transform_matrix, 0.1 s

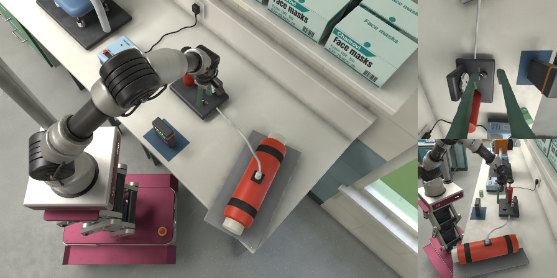R 483 308 151, 0 8 -100, -55 -83 -6, 47. Camera 485 -327 1224, 1 40 -92, 100 0 1
matrix: 0.832 -0.555 -0.005 0.483 -0.553 -0.830 0.079 0.308 -0.048 -0.063 -0.997 0.151; gripper: 0.047

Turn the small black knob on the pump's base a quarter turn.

matrix: 0.908 -0.418 -0.012 0.476 -0.418 -0.908 0.027 0.327 -0.022 -0.019 -1.000 0.131
